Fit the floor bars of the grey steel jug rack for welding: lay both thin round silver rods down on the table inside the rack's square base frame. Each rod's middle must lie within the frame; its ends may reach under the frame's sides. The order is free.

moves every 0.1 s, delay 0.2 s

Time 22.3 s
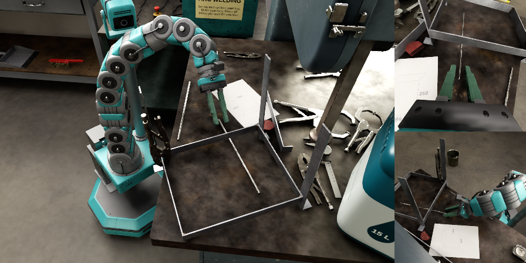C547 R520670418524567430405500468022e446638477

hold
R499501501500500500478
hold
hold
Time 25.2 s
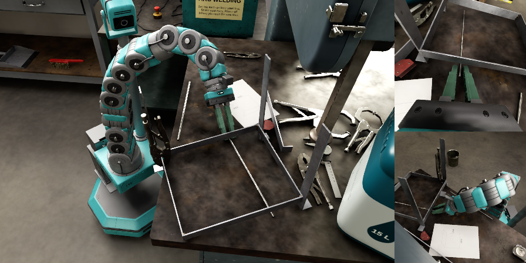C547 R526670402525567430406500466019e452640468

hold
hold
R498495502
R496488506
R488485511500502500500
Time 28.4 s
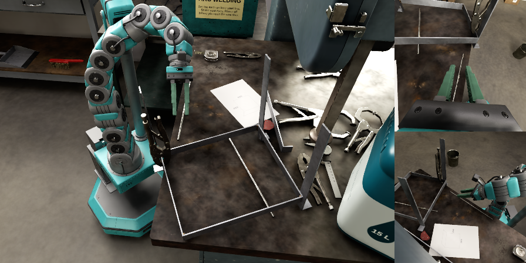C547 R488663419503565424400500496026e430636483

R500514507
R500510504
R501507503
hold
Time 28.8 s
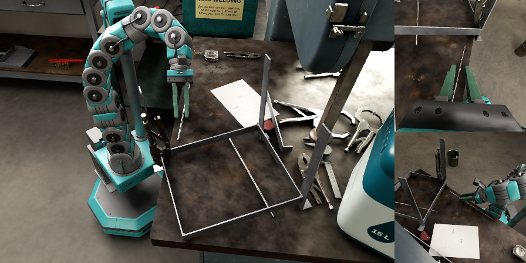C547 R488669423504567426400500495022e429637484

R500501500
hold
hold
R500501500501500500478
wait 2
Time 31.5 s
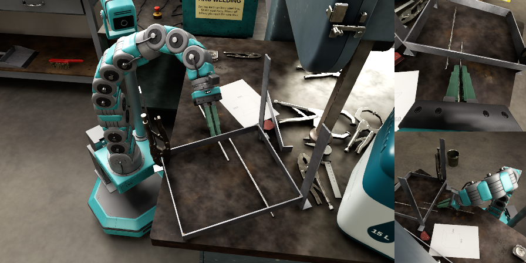C547 R516670402524567430406500466006e442638467

hold
R498500500
hold
R499500499500500500516
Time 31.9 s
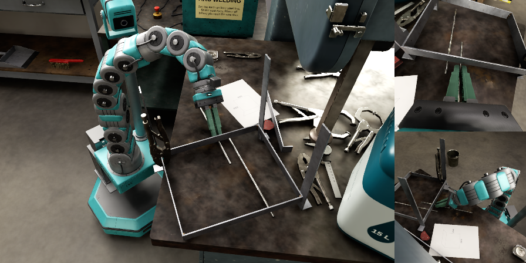C547 R517670400525567430406500466006e443639465

hold
hold
R499499500
hold
hold
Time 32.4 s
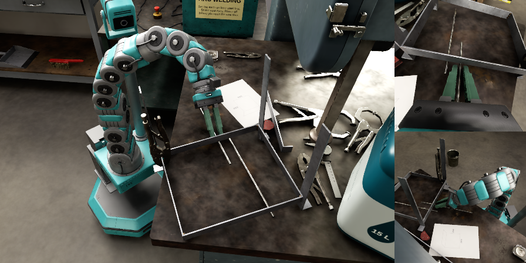C547 R517670400525567430406500466019e443639465

hold
hold
R497498504
R494494513501500500500
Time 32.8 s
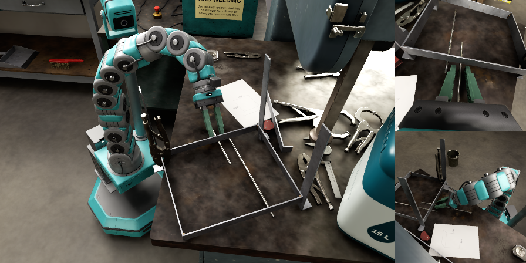C547 R517670400525567430406500466022e443639465

R490493524
R487495533502500500500e488496515
R484497540503500501500e485496517
R482499545503500501500e485496521
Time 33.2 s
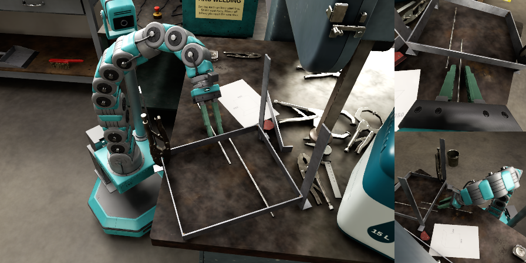C547 R515669406525568431406500466022e441638468

R483500545503500501500
R484501541503500502500
R486502534
R490504525502500501500
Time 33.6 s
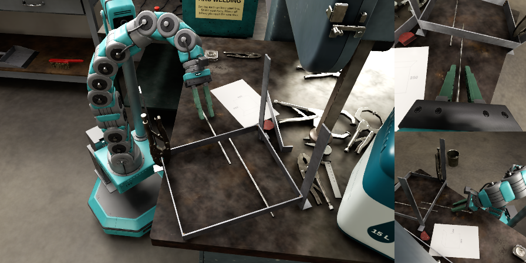C547 R508668425525570433406501466022e433636477

R493505517
R495506510
R497505506
hold
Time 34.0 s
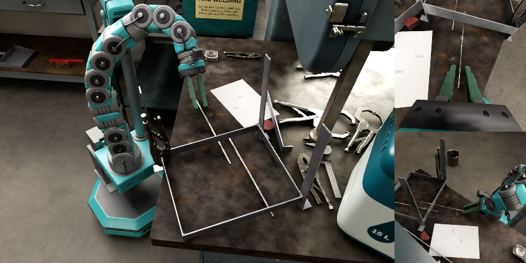C547 R504669437524572434406500466022e429636483

hold
R499501500501500500478
hold
hold
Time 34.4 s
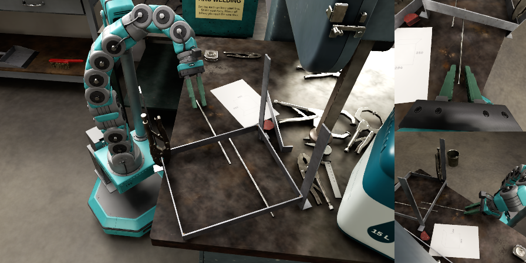C547 R503671438524572435406500466022e429636484

hold
hold
R501501500
hold
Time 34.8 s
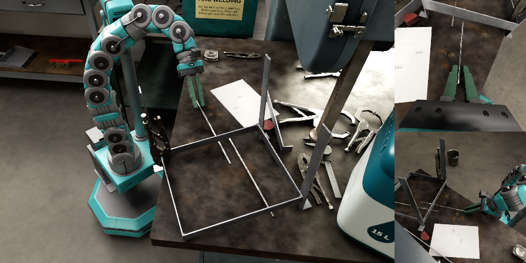C547 R503671438524572435406500466008e428636484

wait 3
R500501499
hold
R501501498
R503499490
R506497480
R509497471
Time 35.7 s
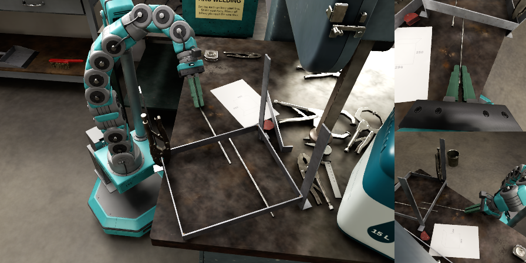C547 R503671438524572435406500466006e429636484

R512498467
R513498463
R514499460
R515499460
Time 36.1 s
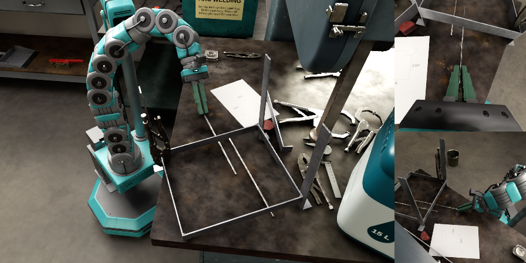C547 R507670427523573436406500466006e433636477

R514500461499501500500
R511501466
R509501472
R507500480
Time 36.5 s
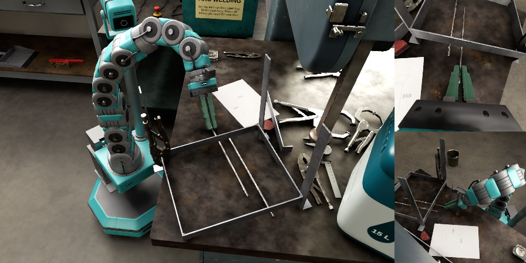C547 R513670410523573436406500467006e441637468

R505500486
hold
R499499498
hold
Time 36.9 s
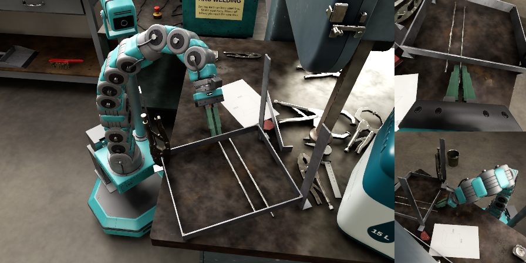C547 R517671401523573435406500467006e446638463

hold
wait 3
R499499501
hold
hold
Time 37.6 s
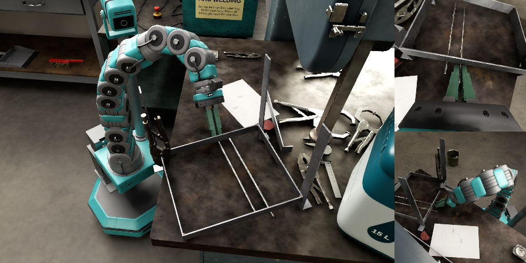C547 R517670400523572435406500467006e446639463

hold
R499500500500500500520
hold
R498499500
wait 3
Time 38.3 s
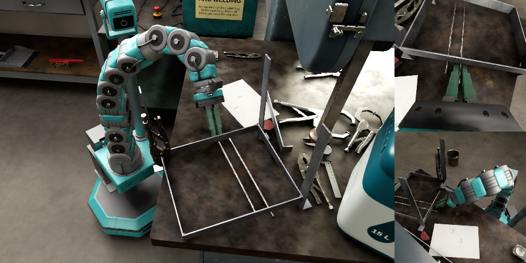C547 R517670400523572435406500467011e446639463

hold
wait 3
R499494502
R497485505
R495475511
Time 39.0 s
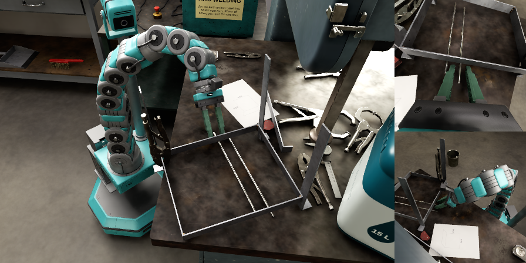C547 R517670400523572435406500467026e446639463

R492468519
R489466525
R489471527
R490479525
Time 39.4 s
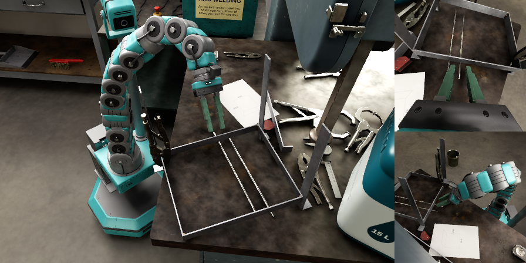C547 R515661406523572435406500467026e447636468

R493486518
R495492510500500500500
hold
R498499500
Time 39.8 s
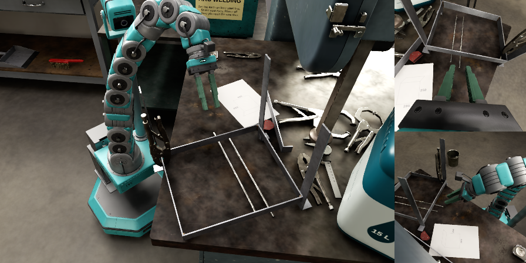C547 R511651416523572435406500467026e448635476

hold
hold
hold
hold
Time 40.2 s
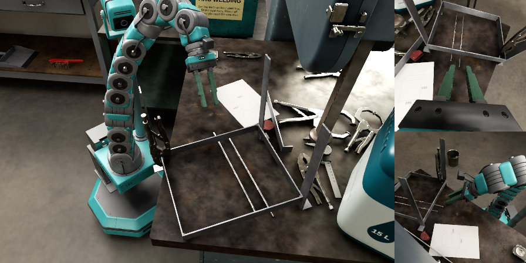C547 R511650417523572435406500467026e448635476

hold
hold
R499499499
hold
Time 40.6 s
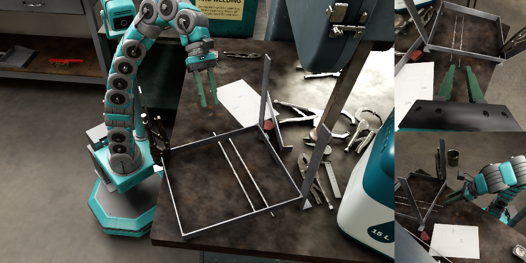C547 R511650417523572435406500467026e448635476

hold
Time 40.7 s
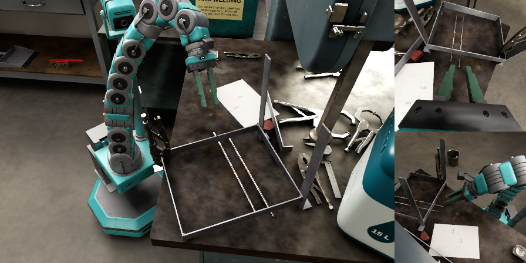C547 R511650417523572435406500467026e448635476

hold
hold
hold
hold
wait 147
done
